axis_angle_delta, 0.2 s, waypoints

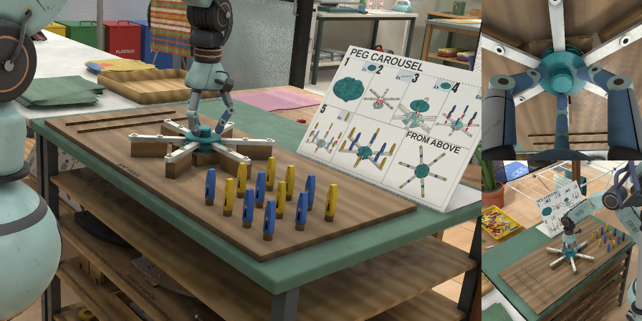R 494 138 926, 1 -1 -100, -81 58 -1, 48, tips 0 -32 147, 28 16 146, -27 16 146. Base. Camera -295 -907 1302, 62 71 -32, 77 -63 8

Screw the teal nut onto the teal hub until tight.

position: 0.0 0.0 0.0; rotation: -0.01 -0.01 1.00 28.0; gripper: 3.4; thumb: 0.0 0.7 -0.2; index: -0.8 -0.5 -0.2; middle: 0.8 -0.5 -0.2
